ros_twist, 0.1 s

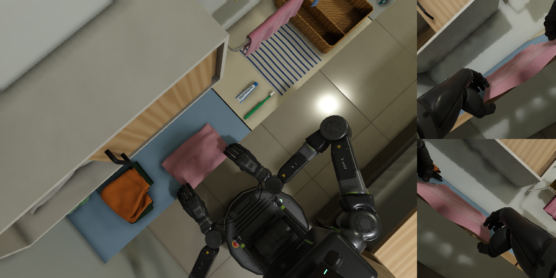R 497 -92 7, 64 9 -76, 75 11 65, 43, tips 15 18 124, 21 75 125, 4 75 125, -13 76 122, -28 78 110. L 503 133 6, 64 -8 -77, -76 10 -64, 43, tips 15 -18 124, 21 -76 125, 4 -76 125, -12 -76 122, -27 -78 110. Base. Camera 508 28 1179, 9 -8 -99, -67 -74 0

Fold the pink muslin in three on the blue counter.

right_twist: {linear: {x: 0.007, y: 0.001, z: -0.013}, angular: {x: 0.00, y: 0.00, z: 0.00}}
right_gripper: {position: 0.042}
right_thumb: {thumb_x: 0.000, thumb_y: 0.000, thumb_z: 0.000}
right_index: {index_x: 0.000, index_y: 0.000, index_z: 0.000}
right_middle: {middle_x: 0.000, middle_y: 0.000, middle_z: 0.000}
right_ring: {ring_x: 0.000, ring_y: 0.000, ring_z: 0.000}
right_little: {little_x: 0.000, little_y: 0.000, little_z: 0.000}
left_twist: {linear: {x: 0.006, y: 0.003, z: -0.010}, angular: {x: 0.00, y: 0.00, z: 0.00}}
left_gripper: {position: 0.042}
left_thumb: {thumb_x: 0.000, thumb_y: 0.000, thumb_z: 0.000}
left_index: {index_x: 0.000, index_y: 0.000, index_z: 0.000}
left_middle: {middle_x: 0.000, middle_y: 0.000, middle_z: 0.000}
left_ring: {ring_x: 0.000, ring_y: 0.000, ring_z: 0.000}
left_little: {little_x: 0.000, little_y: 0.000, little_z: 0.000}
cmd_vel: {linear: {x: 0.000, y: 0.000}, angular: {z: 0.00}}
